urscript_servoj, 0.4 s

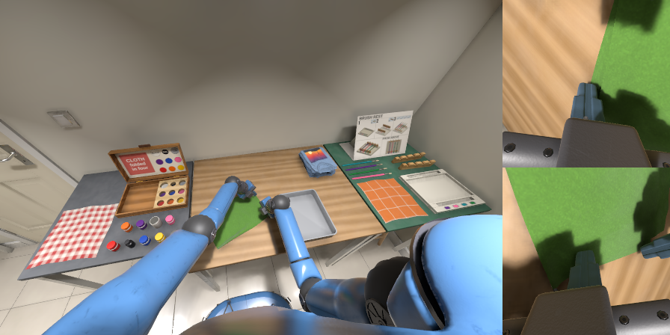R joints -2 1 96 11 -73 -114, 533 -156 26, 40 20 -89, 80 39 45, 0. L joints -24 43 28 30 -49 -148, 645 -130 24, 22 -52 -83, -33 76 -56, 0. Torso joints 720. Base. Camera 108 -14 845, 67 -12 -74, -18 -98 0
servoj([-0.0424, 0.0180, 1.6799, 0.1885, -1.2703, -1.9969]) # right
rq_move(255) # right
servoj([-0.4200, 0.7572, 0.4886, 0.5288, -0.8585, -2.5897]) # left
rq_move(255) # left
set_torso([0.720])
set_base([0.000, 0.000, 0.0000])

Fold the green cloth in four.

servoj([-0.0400, 0.0201, 1.6600, 0.1935, -1.2548, -2.0096]) # right
servoj([-0.4195, 0.8134, 0.3451, 0.5701, -0.7858, -2.6510]) # left
set_base([0.000, 0.000, 0.0001])
